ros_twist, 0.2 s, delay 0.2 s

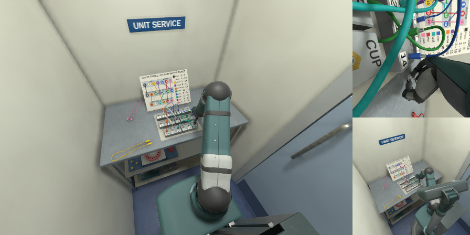R 635 -270 14, 14 -57 -81, 97 25 0, 12, tips 17 28 107, 17 66 108, 6 44 74. Base. Head -19 47. Camera 16 147 740, 65 -22 -73, -32 -95 0

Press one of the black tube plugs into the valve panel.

twist: {linear: {x: 0.038, y: -0.059, z: -0.005}, angular: {x: 0.00, y: 0.01, z: -0.07}}
gripper: {position: 0.012}
thumb: {thumb_x: 0.000, thumb_y: 0.000, thumb_z: 0.000}
index: {index_x: 0.000, index_y: 0.000, index_z: 0.000}
middle: {middle_x: 0.000, middle_y: 0.000, middle_z: 0.000}
cmd_vel: {linear: {x: 0.000, y: 0.000}, angular: {z: 0.00}}
head: {pan: 0.00, tilt: 0.00}
